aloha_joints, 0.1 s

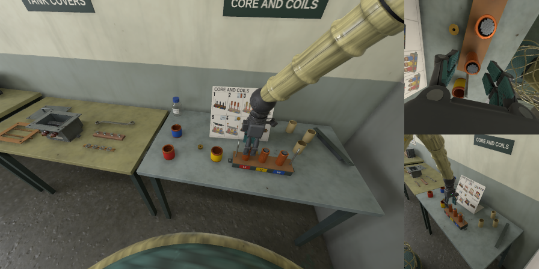R joints 144 8 20 117 -32 -35 -50, 640 -105 121, -1 0 -100, -100 0 1, 64. Torso joints 475. Base. Camera 131 15 640, 72 13 -68, 18 -98 0
[2.511, 0.142, 0.349, 2.049, -0.566, -0.602, -0.874, 0.57, 0.475, 0.000, 0.000, 0.000]

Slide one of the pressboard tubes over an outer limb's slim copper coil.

[2.535, 0.198, 0.338, 2.014, -0.566, -0.675, -0.925, 0.57, 0.475, 0.000, 0.000, 0.000]
